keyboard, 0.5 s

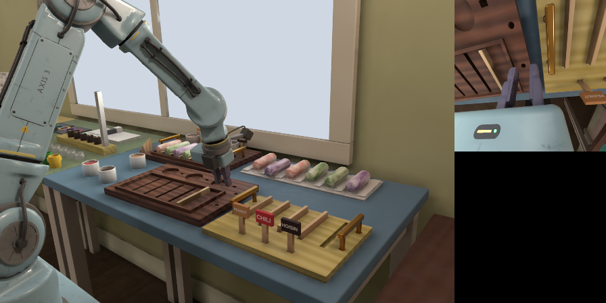R -19 330 846, 16 96 21, 78 0 -63, 20. Base. Camera 415, -1 29 96, 100 5 0

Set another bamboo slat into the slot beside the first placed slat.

> d105 r3 s65 e1
